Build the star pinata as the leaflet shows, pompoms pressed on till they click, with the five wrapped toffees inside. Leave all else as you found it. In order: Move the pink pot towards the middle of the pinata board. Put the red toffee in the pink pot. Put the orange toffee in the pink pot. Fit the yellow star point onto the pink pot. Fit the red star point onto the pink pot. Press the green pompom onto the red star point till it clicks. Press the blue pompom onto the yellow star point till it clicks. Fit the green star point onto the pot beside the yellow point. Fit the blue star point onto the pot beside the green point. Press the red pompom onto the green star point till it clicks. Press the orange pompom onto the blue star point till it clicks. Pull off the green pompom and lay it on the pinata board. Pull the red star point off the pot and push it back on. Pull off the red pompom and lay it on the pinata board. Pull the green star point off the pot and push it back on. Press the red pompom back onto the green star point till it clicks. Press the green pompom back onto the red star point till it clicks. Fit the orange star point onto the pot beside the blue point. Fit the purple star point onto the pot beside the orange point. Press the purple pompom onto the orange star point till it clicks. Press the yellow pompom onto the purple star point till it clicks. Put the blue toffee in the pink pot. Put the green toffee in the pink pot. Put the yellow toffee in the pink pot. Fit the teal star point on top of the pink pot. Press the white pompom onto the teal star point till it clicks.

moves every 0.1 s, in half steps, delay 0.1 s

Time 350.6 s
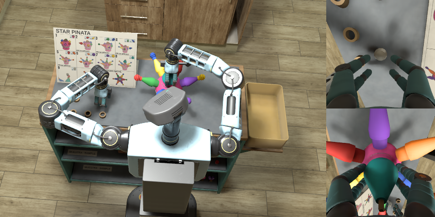C558 R525883528498600500501500400060t519463631i519539631m481539631r481462631e588824482 L442912511500600500523500597042t519529632i519471631m481472631r481528631e399846450

hold
hold
hold
hold
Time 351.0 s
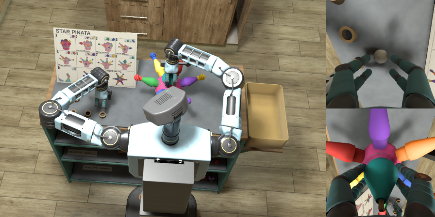C558 R525883528498600500501500400060t519463631i519539631m481539631r481462631e588824482 L442916511500600500523500597042t519529632i519471631m481472631r481528631e399847450

Rt500506499i500491499m500490499r500510499 L502500499t500494499i500511499m500510500r500490500
R501498497t500501500i500501500m500501500r500501500
Rt500498500i500502500m500502500r500498500 Lt500494500i500506500m500505500r500495500
R501496497t500496500i500504500m500504500r500496500 Lt500495500i500505500m500504500r500496500
R503488497t500489500i500508500m500508500r500490500 Lt500496500i500502500
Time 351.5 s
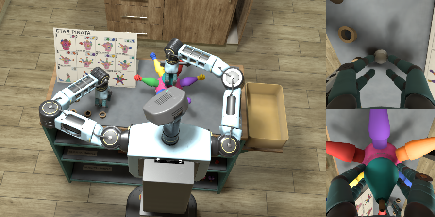C558 R525883528498600500501500400064t519461631i519542631m481542631r481460631e588824482 L442916511500600500523500597027t519523631i519479631m481479631r481521631e399847450

R503474497t500489500i500509500m500509500r500490500 Lt500498499i500504499m500504499r500496499
R504450499t500493500i500505500m500505500r500493500 Lt500495498i500510497m500510497r500490497
R504428499t500499500i500501500m500501500r500498500 L501496497t500491497i500515495m500514495r500485495
R505416496 L501488497m500513495
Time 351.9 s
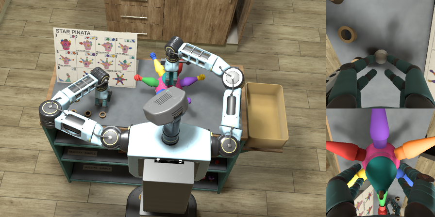C558 R525879528498600500501500400082t519451631i519549631m481549631r481452631e588823482 L442916511500600500523500597023t519520630i519481631m481483630r481517630e399847450

R509414495 L501474497m500508497
R524428489500496500500 L503450497t500493499i500511497m500502500r500498500
R546442485500494500500 L508426497t500495499i500508498m500498502r500502501
R576462475500486500500 L520400501500502500500t500497500i500505499m500496502r500504502
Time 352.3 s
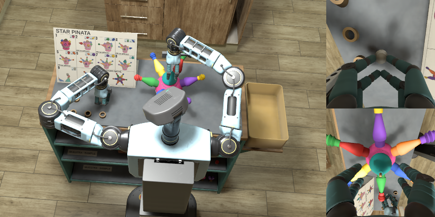C558 R527865527498600500502500400080t519452631i519549631m481549631r481452631e588819479 L442911511500600500523500597019t519519630i519483631m481493627r481507627e399847449

R603472467500480500500e589486470 L535384502500504500500t500498500i500503499m500495502r500505502
R620484461499474498500e603492462 L553378506t500499500i500502499m500494502r500506502
R627492458499470498500 L567382508500506500500t500500499i500501500r500505502
R629498457499468498500 L581390511500506500500m500496501r500504501
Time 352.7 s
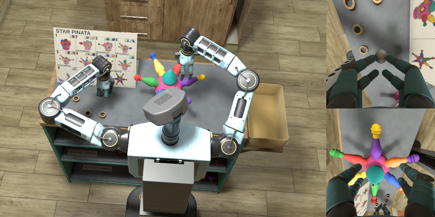C558 R543860522498600501513501401080t519452631i519549631m481549631r481452631e601816475 L448893512500600500525500597020t519519631i519483631m481488629r481512629e400842451

R631502457499468498500 L592400513500506500500i500501500m500497501r500503501
R631504457499470498500 L601408514498506501500t500500501i500500499
R631506457499470498500 L608416516t500498500i500503499m500501500r500499500e568432565
R631508457499470498500 L614424516500506500500t500497500i500504499m500503499r500497499e576434564
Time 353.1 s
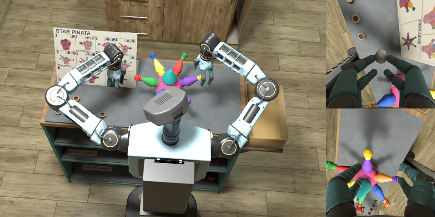C558 R564860516498600501530501405080t519452631i519549631m481549631r481452631e619819466 L463877515499600500528500596021t519520631i519482631m481485630r481515631e407833461

R630510455499468496500 L617428517e583438559
R629512455499468496500 L617430517501506497500m500501500r500499500e589446557
R627516456499468498500 L617432517499506498500t500499500i500502500m500499501e596450552
R621522458499472498500 L617432517499506498500r500502501e602454546
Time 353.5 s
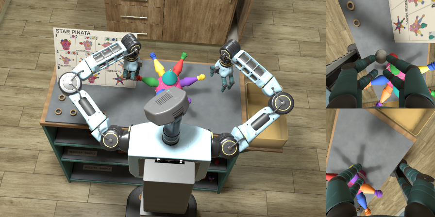C558 R585862509499600501547501412080t519452631i519549631m481549631r481452631e634825454 L482864518499600500531500595020t519519631i519483631m481487630r481513630e420822471

R612530462499476498500 L617434517500506500500i500501500m500498501
R587538470499482498500 L617434517502506499500r500502500
R560544478 L617434517t500499500
R531542487 L617438517501506497500m500499500
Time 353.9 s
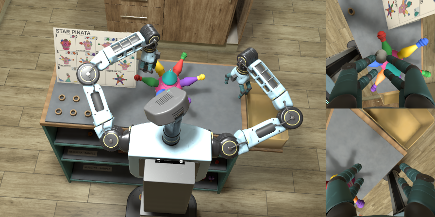C558 R603867503499600501558501419080t519452631i519549631m481549631r481452631e643834443 L502853521499600499534501594020t519519631i519483631m481485631r481515631e438814478

R512534493 L615442518
R503520497 L606454517m500499500
L595466515502502499500
L572488510502502499500r500501501
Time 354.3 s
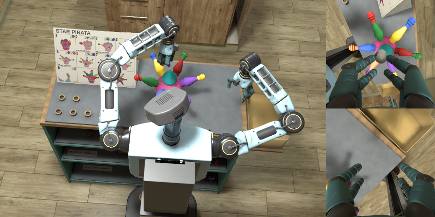C558 R606873502499600500559501419080t519452631i519549631m481549631r481452631e645838439 L521844524499600499536501593020t519519631i519483631m481484631r481515630e459811481

L551508507
L527522503
L511526500
L500520500
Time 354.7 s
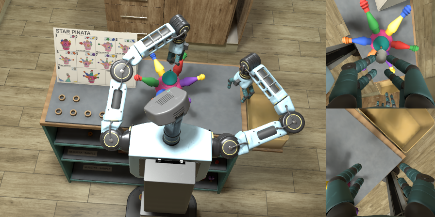C558 R606873502499600500559501419080t519452631i519549631m481549631r481452631e645838439 L530845526499600500537501593020t519519631i519483631m481484631r481516631e471812482

hold
hold
hold
hold
hold
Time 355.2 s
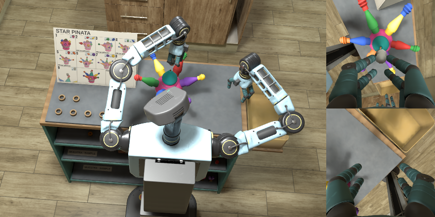C558 R606873502499600500559501419080t519452631i519549631m481549631r481452631e645838439 L530847526500600500537500593020t519519631i519483631m481484631r481516631e470813482

Li500501500
hold
R493498498 L494498496
L492498496
Li500501499
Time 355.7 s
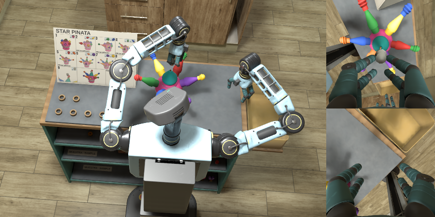C558 R606873502499600500559501419080t519452631i519549631m481549631r481452631e645838439 L530847526500600500537500593021t519519631i519482632m481484631r481516631e470813482

R495498498 L495500498
hold
hold
hold
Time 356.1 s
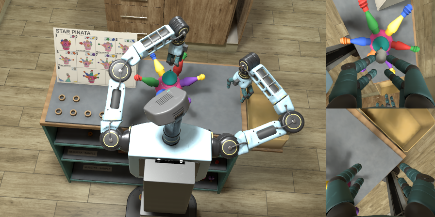C558 R605873502499600500559501419080t519452631i519549631m481549631r481452631e645838440 L529847526500600500537500593021t519519631i519482631m481484631r481516631e469813482

L497508497
L497516497
L497530497
L497538497
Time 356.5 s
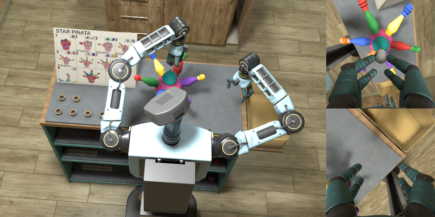C558 R605873502499600500559501419080t519452631i519549631m481549631r481452631e645838440 L529848526500600500537500593021t519519631i519482631m481484631r481516631e469813483

L497540497
L497536499
L497526499
L497518497
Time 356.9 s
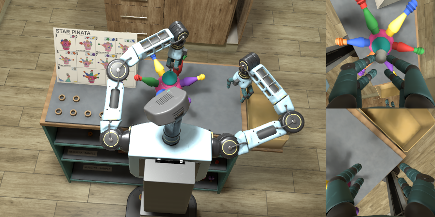C558 R605873502499600500559501419080t519452631i519549631m481549631r481452631e645838440 L529855526499600500537500593021t519519631i519481631m481484631r481516631e467815484

L497512497
L497512497
L497512499
L497510499e500498500
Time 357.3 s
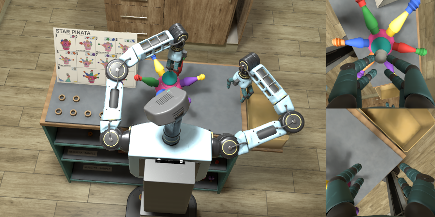C558 R605873502499600500559501419080t519452631i519549631m481549631r481452631e645838440 L529857526500600500537500593022t519520631i519481631m481484631r481516631e466816485

L497506497
hold
hold
L499500498502500499500
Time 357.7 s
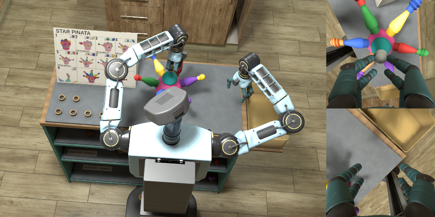C558 R605873502499600500559501419080t519452631i519549631m481549631r481452631e645838440 L529859526500600500537500593022t519520631i519481631m481484631r481516631e465816485

hold
hold
L497498497
hold
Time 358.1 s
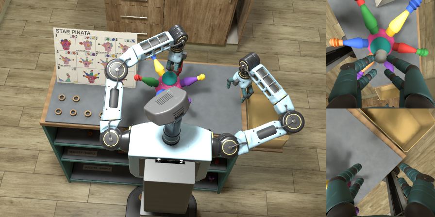C558 R605873502499600500559501419080t519452631i519549631m481549631r481452631e645838440 L529859526500600500537500593023t519520631i519481631m481484631r481516631e465816485

L497500497
L497504497
L497508499
L497510499
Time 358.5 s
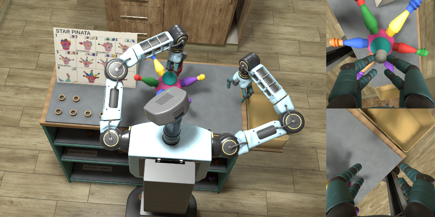C558 R605873502499600500559501419080t519452631i519549631m481549631r481452631e645838440 L529859526500600501537500593023t519520631i519481631m481484631r481516631e465816485

L497510497
L497512497
hold
R497500499
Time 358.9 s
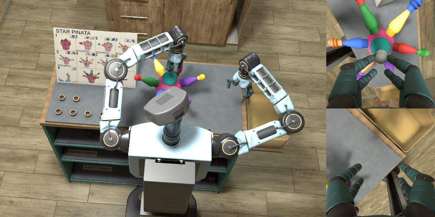C558 R605872502499600500559501419080t519452631i519549631m481549631r481452631e645838440 L529860526500600501537499593022t519520631i519481631m481484631r481516631e465816485

L497510499
hold
hold
L497510499
L497510499
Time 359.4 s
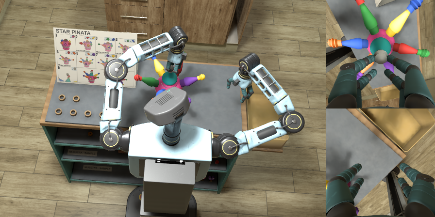C558 R605873502499600500559501419080t519452631i519549631m481549631r481452631e645838440 L529861526499600501537499593022t519520631i519481631m481484631r481516631e465816485

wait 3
L497508499t500499500i500501500
L497506499t500501500i500501500
Lt500502500i500498500m500498500r500502500
Lt500505500i500496500m500495500r500505500
Lt500511500i500488500m500487500r500513500
L499502496t500525499i500473500m500476500r500524500
L499492496t500533499i500459498m500467500r500532500
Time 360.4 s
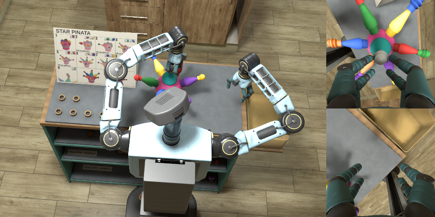C558 R605873502499600500559501419080t519452631i519549631m481549631r481452631e645838440 L529862526499600501537500593037t519527631i519474631m481477631r481524632e465816485

L498478494t500534500i500464500m500462500r500538500
L496460495t500521500i500479500m500474500r500526500
L489446493i500489500m500482499r500518498
L470438488t500504500
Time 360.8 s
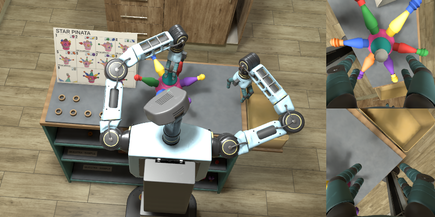C558 R605873502499600500559501419080t519452631i519549631m481549631r481452631e645838440 L529858526500600500537500593110t518564631i519437631m481440632r481560632e465815485

L448436479t500502500r500504499
L420440467
L400444460
L387452454
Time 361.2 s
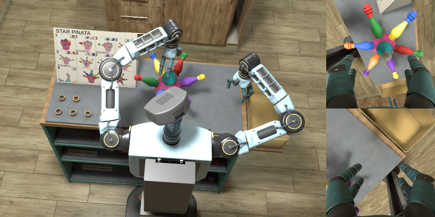C558 R605873502499600500559501419080t519452631i519549631m481549631r481452631e645838440 L521848522500600501537499593112t518566631i519434631m481434631r481566631e460812482

L382460451
L380468450
L382474451e402502453
L390486455499500503500
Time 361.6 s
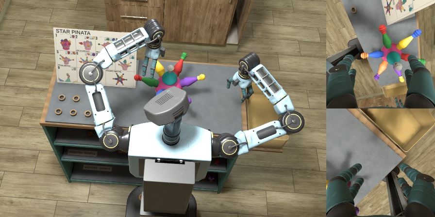C558 R605873502499600500559501419080t519452631i519549631m481549631r481452631e645838440 L502841515501600501537499593112t518566631i519434631m481434631r481566631e442810476

L405498460
L427516469
L450528480
L473534491
